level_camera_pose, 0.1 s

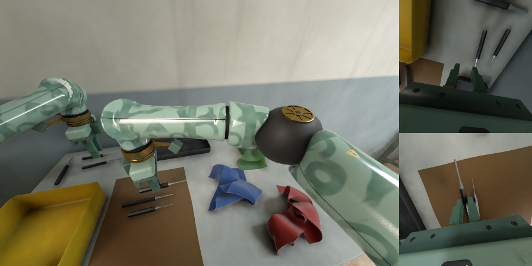R -125 327 247, 10 99 3, 29 1 -96, 12. L -370 308 373, -1 100 4, -36 -4 93, 27. Base. Head 0 32. Camera 1245, 0 52 85, 100 0 0
R469582312510599503529501404012 L408577343499600504464496593027 B500500500 E500500

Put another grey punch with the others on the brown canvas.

R463585308510599503527500404009 L399580348498600506461493592027 E499500
